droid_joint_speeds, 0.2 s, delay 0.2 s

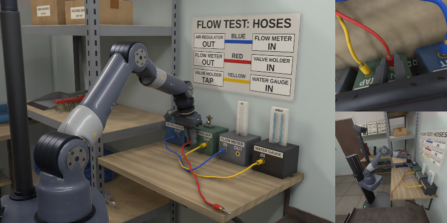R joints -39 53 57 -4 56 13, 562 387 912, 23 11 -97, -46 89 0, 14. Torso joints 470. Base. Camera 82 -961 1345, 26 94 -21, 96 -27 1

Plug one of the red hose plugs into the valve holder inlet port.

[0.00, -0.03, 0.05, 0.00, -0.02, 0.01, 1.00, 0.000, 0.000, 0.000, 0.00]
